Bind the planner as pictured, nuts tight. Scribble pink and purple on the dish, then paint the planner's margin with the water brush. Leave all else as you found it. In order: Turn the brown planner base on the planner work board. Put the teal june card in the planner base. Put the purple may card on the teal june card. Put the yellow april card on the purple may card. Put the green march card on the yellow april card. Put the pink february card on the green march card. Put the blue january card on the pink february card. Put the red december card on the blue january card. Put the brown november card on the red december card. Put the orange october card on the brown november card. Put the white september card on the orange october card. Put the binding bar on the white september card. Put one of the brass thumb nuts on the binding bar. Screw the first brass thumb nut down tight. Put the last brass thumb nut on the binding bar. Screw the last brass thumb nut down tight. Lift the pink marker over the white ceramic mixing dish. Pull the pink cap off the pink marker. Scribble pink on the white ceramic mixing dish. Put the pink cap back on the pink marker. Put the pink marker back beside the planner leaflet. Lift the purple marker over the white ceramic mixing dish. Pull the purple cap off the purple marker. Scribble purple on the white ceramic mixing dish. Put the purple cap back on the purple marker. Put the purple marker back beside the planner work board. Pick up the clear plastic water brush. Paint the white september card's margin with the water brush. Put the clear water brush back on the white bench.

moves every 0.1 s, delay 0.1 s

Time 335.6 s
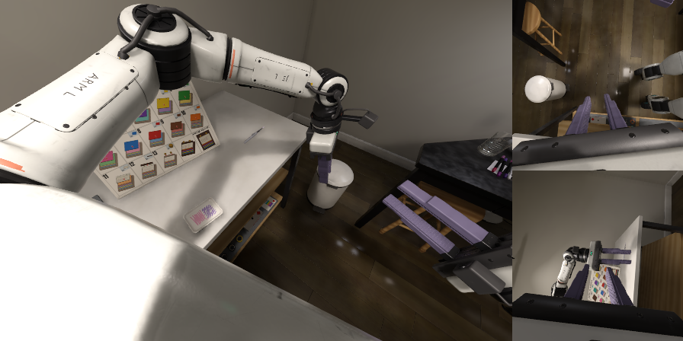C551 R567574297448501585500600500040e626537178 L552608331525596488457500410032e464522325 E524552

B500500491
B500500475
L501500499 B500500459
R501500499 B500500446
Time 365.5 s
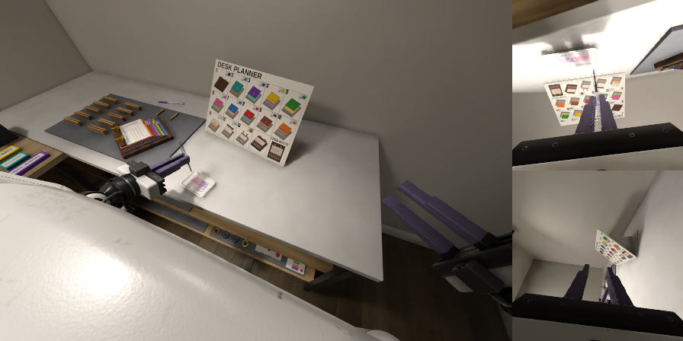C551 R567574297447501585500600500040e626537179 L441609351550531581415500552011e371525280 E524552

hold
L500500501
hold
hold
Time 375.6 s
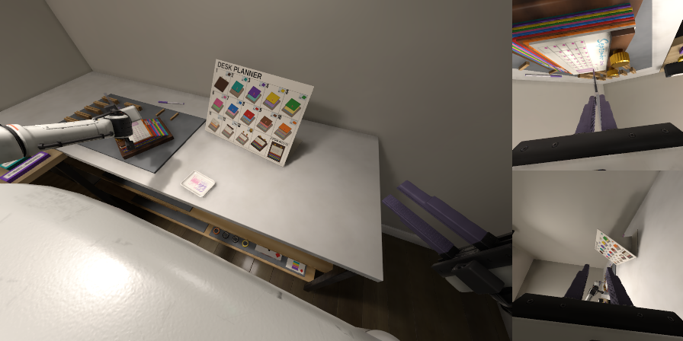C551 R567574297447500585500600500040e626537179 L359601408442531575421500439011e377547293 E524552

L501502505
L505502506
L508502506
L509502506
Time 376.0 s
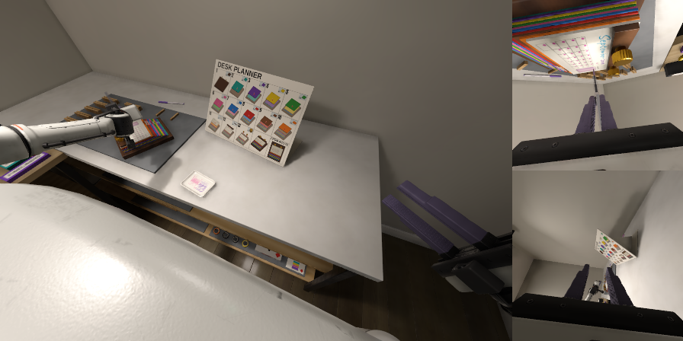C551 R567574297447500585500600500040e626537179 L360601410442531575421500439011e379549294 E524552

L509502507
L509502507
L509502506e505502507
L508502506
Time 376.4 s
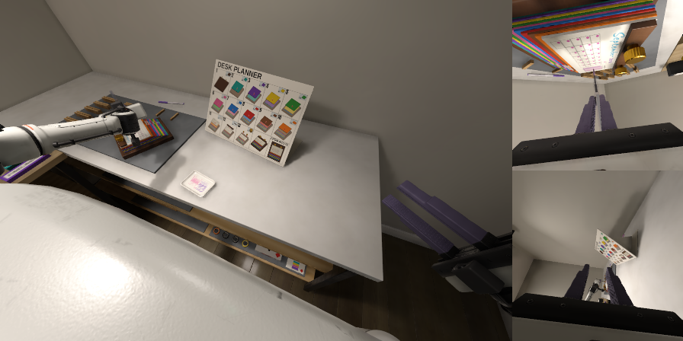C551 R567574297447500585500600500040e626537179 L363601412442531575421500439011e380551296 E524552

L508502507
L508502506
L504502506
L499502506
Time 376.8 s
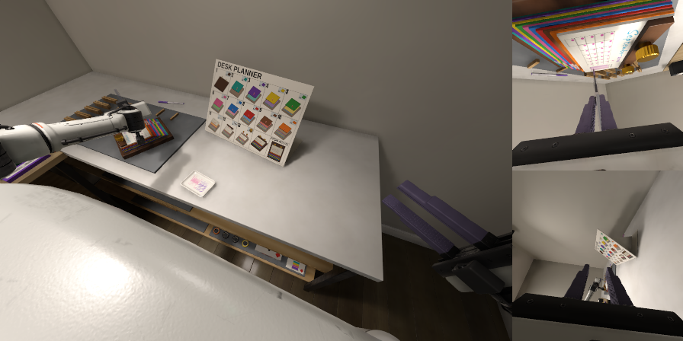C551 R567574297447500585500600500040e626537179 L366601414442531575421500439011e382551298 E524552

L497502506
L496502506
L493502501
L492502497
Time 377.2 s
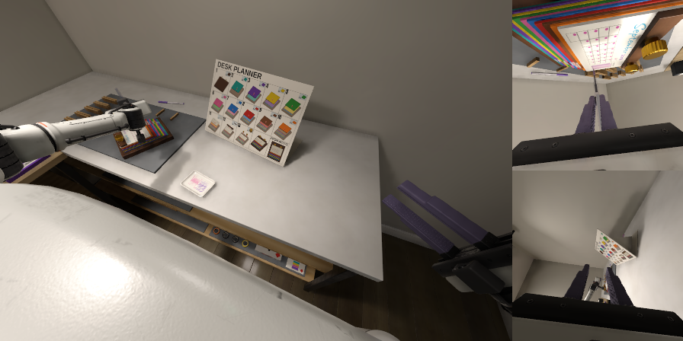C551 R567574297447500585500600500040e626537179 L364601417442531575421500439011e383552299 E524552

L491502495
L492502494
L492502494
L491502494
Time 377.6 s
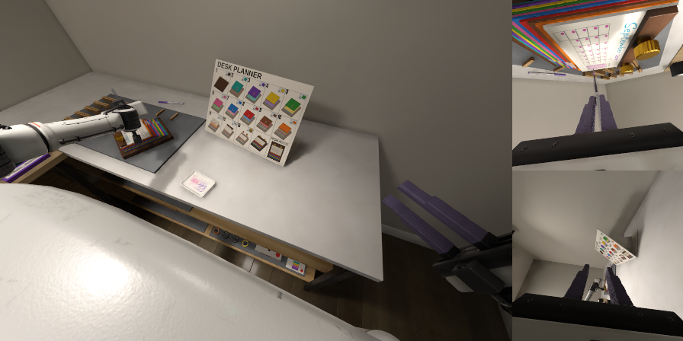C551 R567574297447500585500600500040e626537179 L361601414442530576421501439011e381550297 E524552

L491502494
L492502494
L493502494
L493502495
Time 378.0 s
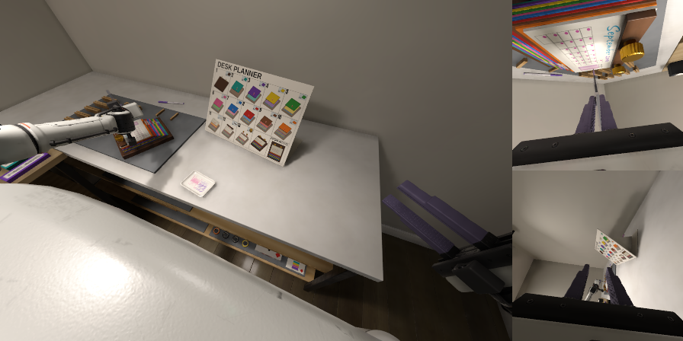C551 R567574297447500585500600500040e626537179 L358601412442531576421500439011e379548295 E524552

L495502497
L497500499
L499493500
L500486500
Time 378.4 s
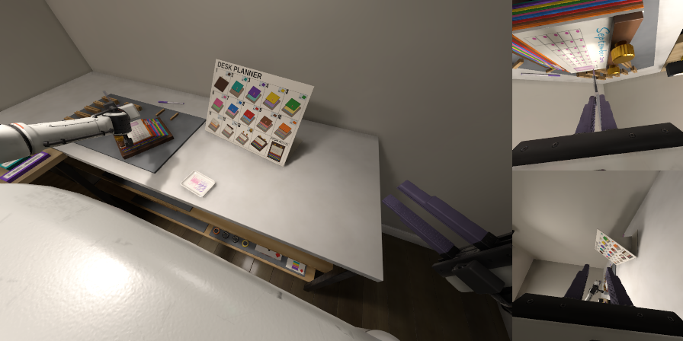C551 R567574297447500585500600500040e626537179 L356601411442531576421500439011e379548294 E524552

L500488500
hold
hold
hold
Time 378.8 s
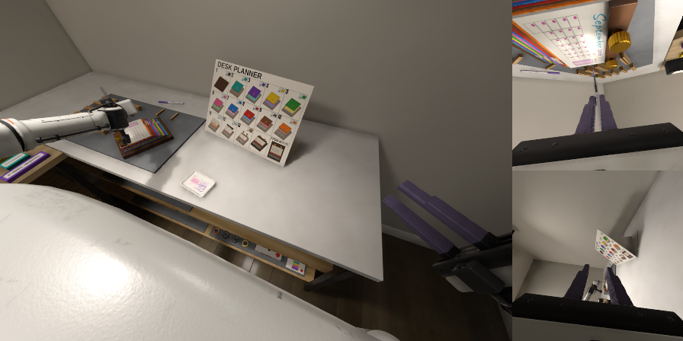C551 R567574297447500585500600500040e626537179 L357597411442531575421500439011e378546293 E524552

L526496491497498494500
L551494481494496488500
L561496477493496487500
L561500477493497486500
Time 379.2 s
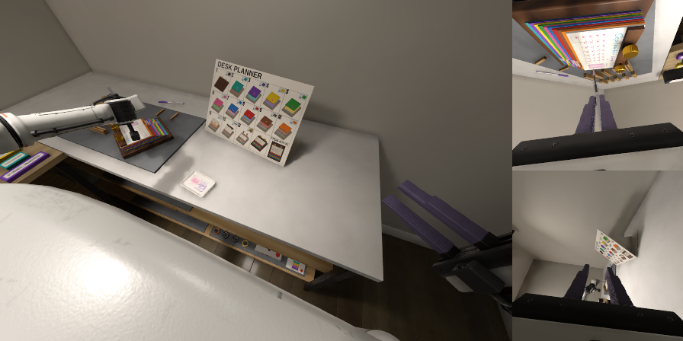C551 R567574297447500585500600500040e626537179 L374595404444544571424507436011e377544293 E524552

L562504477492498486500
L562507476491499486500
L563510476491499486500e511508513
L563512475491499486500
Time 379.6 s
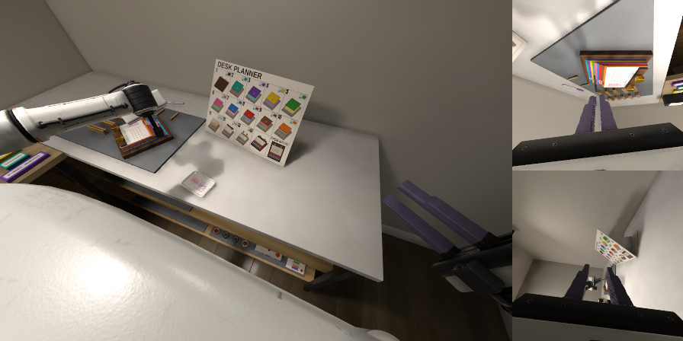C551 R567574297447500585500600500040e626537179 L398597395453561564427514433011e379546296 E524552

L562514475490499487500
L562515475490498487500
L562515475490498487500
L562516475490499488500
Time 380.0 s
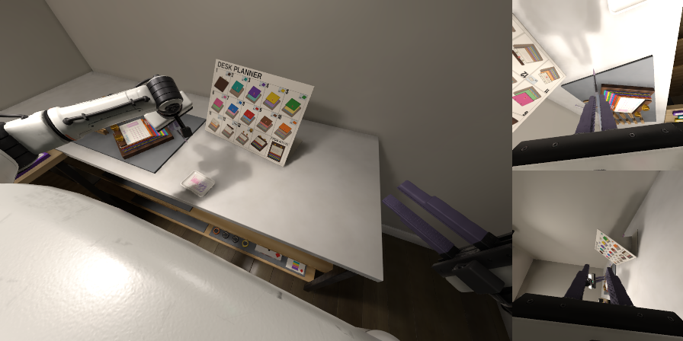C551 R567574297447500585500600500040e626537179 L429604383467579551432518429011e390554305 E524552

L561516475490498488500e528517518
L561516475489498489500e531515518
L560515475489498489500
L560515474490497489500
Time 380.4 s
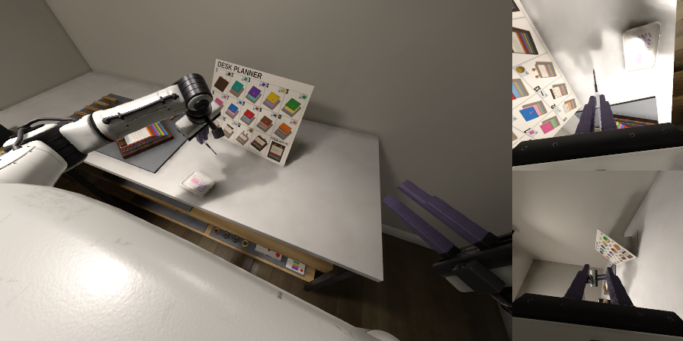C551 R567574297447500585500600500040e626537179 L456611371481591537438518424011e403562312 E524552

L560515474490497490500
L561514475490497490500
L561512475490497490500e539514508
L561512475490497490500e538511506
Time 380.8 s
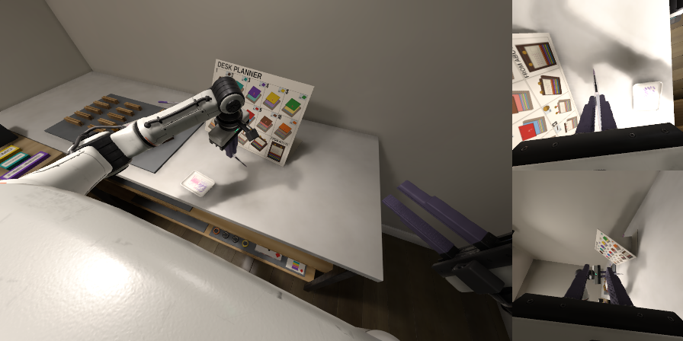C551 R567574297447501585500600500040e626537179 L483617360493597521444514418011e421570317 E524552

L561511475490497490500
L561511474490496490500
L561511474491496491500
L560510474492496491500
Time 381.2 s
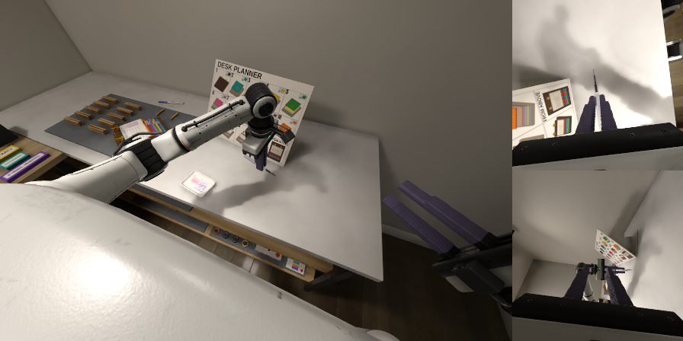C551 R567574297447500585500600500040e626537179 L507622350505600508450509414011e435574317 E524552

L560509474492496491500e538507495
L560509475492496491500e538505493
L560509475493496492500e538505490
L557510475493495492500e536504488
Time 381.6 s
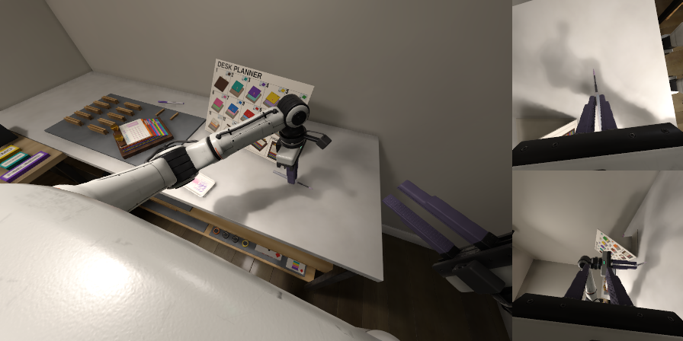C551 R567574297447500585500600500040e626537179 L534626339517598495457503410011e453577315 E524552

L545511480495496494500
L530513487497497495500
L515515494
L504514499
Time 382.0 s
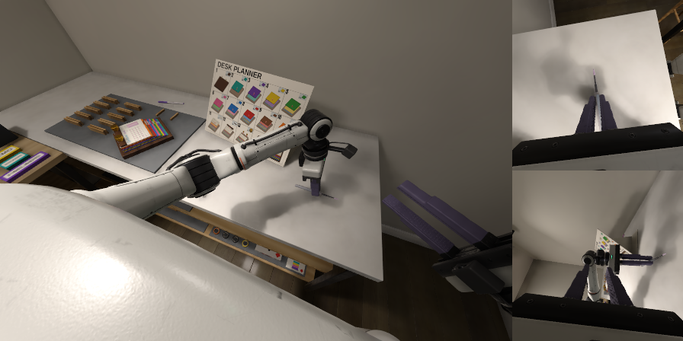C551 R567574297447500585500600500040e626537179 L552631331525596489462500408011e466579310 E524552

L500508500
L500502500500500500511
hold
hold
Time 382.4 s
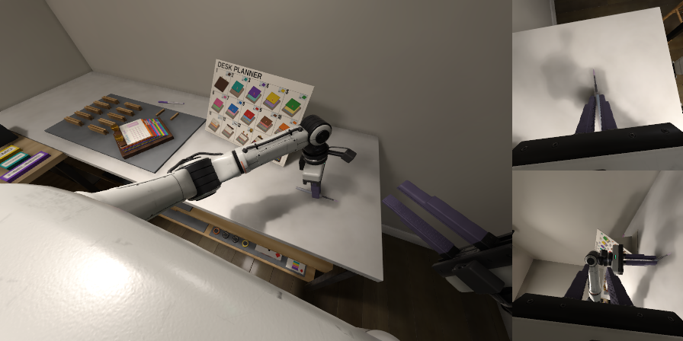C551 R567574297447500585500600500040e626537179 L552634331525596490462500408012e467580309 E524552

hold
hold
hold
L500484501
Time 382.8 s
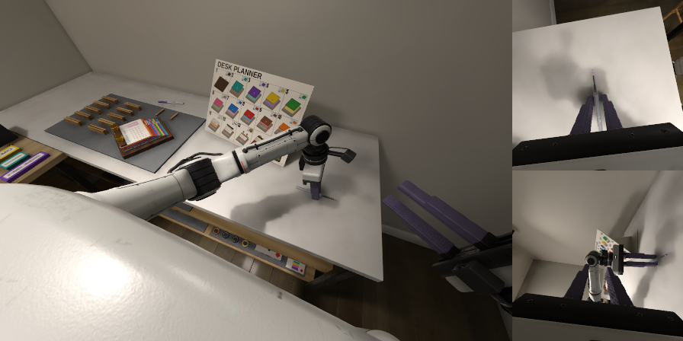C551 R567574297447500585500600500040e626537179 L552634331525596490462500408022e466580309 E524552

L500467501
L500456500
L500451500
L500446500e507477512
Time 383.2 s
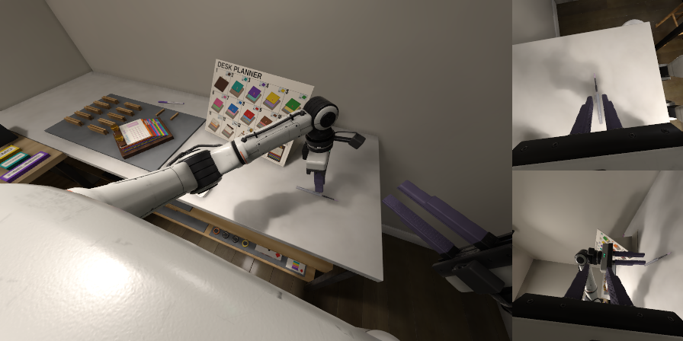C551 R567574297447500585500600500040e626537179 L552616331526596490462500408022e468575312 E524552

L500448500e507475512
L500468500
L500490499
hold
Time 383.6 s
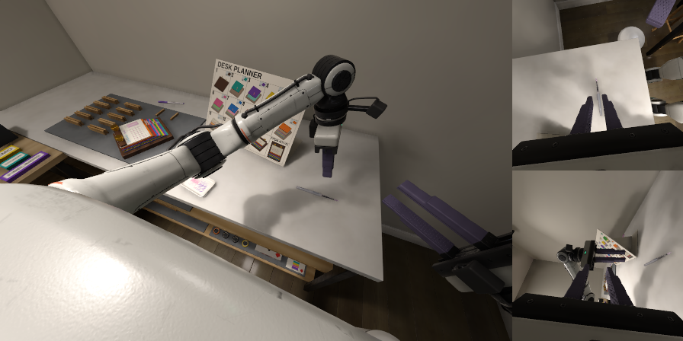C551 R567574297447500585500600500040e626537179 L552601331525596490462500408022e470568316 E524552

hold
hold
L500501501
hold
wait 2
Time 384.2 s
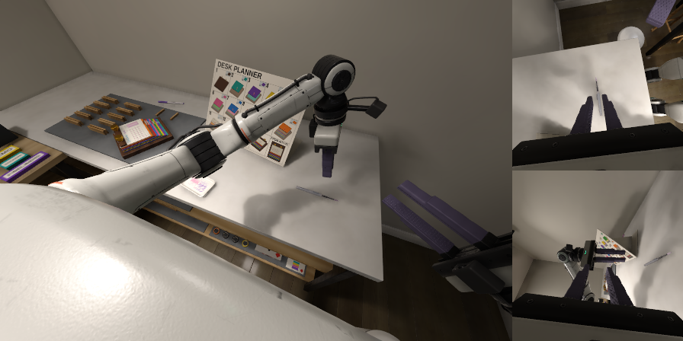C551 R567574297447500585500600500040e626537179 L552602331525596489462500408022e470568316 E524552

hold
hold
hold
hold
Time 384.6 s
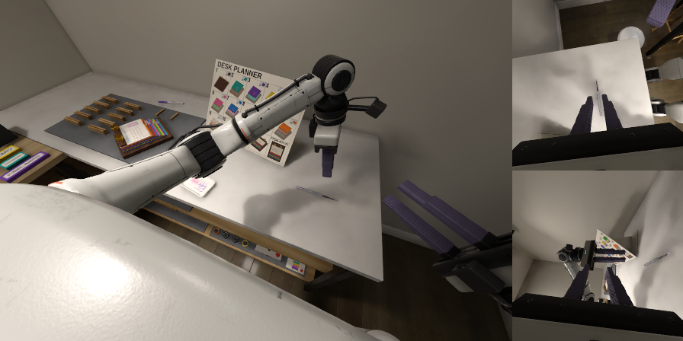C551 R567574297447500585500600500040e626537179 L552602331525596489462500408022e470568316 E524552

hold
hold
hold
hold
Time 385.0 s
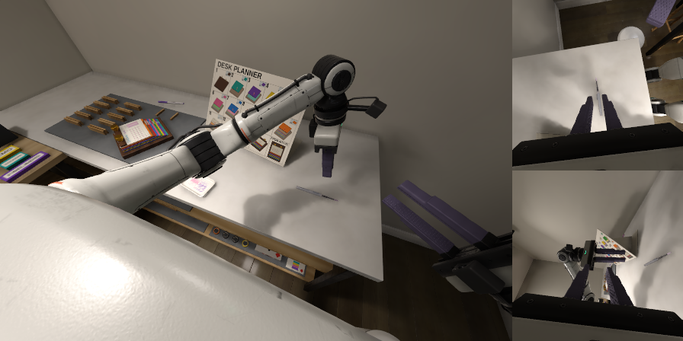C551 R567574297447500585500600500040e626537179 L552602331525596489462500408022e470568316 E524552

done
